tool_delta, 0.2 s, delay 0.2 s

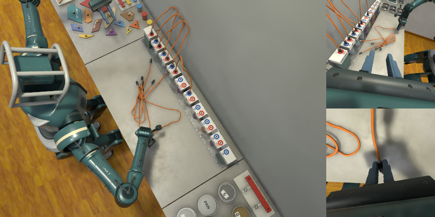R -43 1390 229, 0 100 0, 73 0 -69, 12. L -227 1111 810, 51 50 -70, -81 0 -59, 30. Base. Camera 1429, 4 96 29, 100 -4 0

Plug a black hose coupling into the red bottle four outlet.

R542504398504532486488 L500500500 B500500500
